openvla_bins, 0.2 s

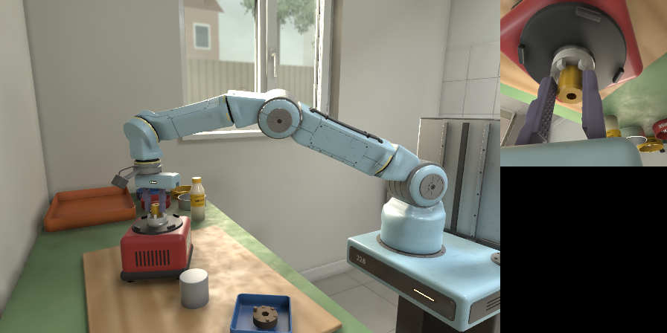R -257 102 784, 0 98 19, -98 -4 19, 28. Base. Camera 1277, -1 -98 -18

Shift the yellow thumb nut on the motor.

128 128 130 128 171 135 3 128 128 128
